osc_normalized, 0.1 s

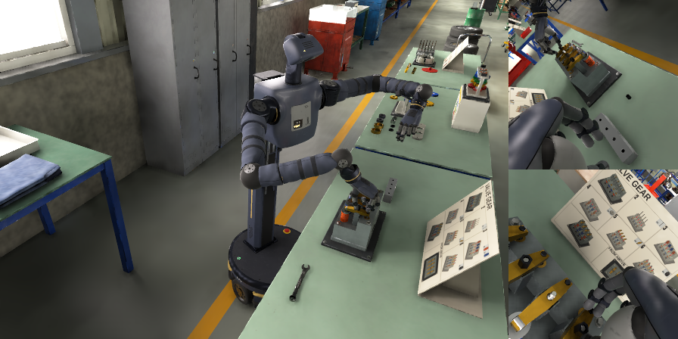R 589 -141 1027, 0 0 -100, 76 65 0, 26, tips 10 26 125, 24 67 126, 6 66 125, -10 40 66, -21 39 60. L 420 370 1088, 0 0 -100, -21 98 0, 23, tips 15 -27 124, 24 -66 125, 6 -66 125, -9 -40 66, -21 -39 59. Base. Camera 1141 -1124 1823, -65 55 -53, 63 78 3

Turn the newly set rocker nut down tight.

[-0.027, -0.018, -0.001, 0.000, 0.000, 0.000, 0.45, 0.007, -0.004, 0.002, 0.000, 0.000, 0.000, 0.000, 0.000, 0.000, 0.000, 0.000, 0.000, 0.000, 0.000, 0.000, 0.000, 0.000, 0.000, 0.000, 0.000, 0.000, 0.52, 0.000, 0.000, 0.000, 0.000, 0.000, 0.000, 0.000, 0.000, 0.000, 0.000, 0.000, 0.000, 0.000, 0.000, 0.000, 0.000, 0.000, 0.000]
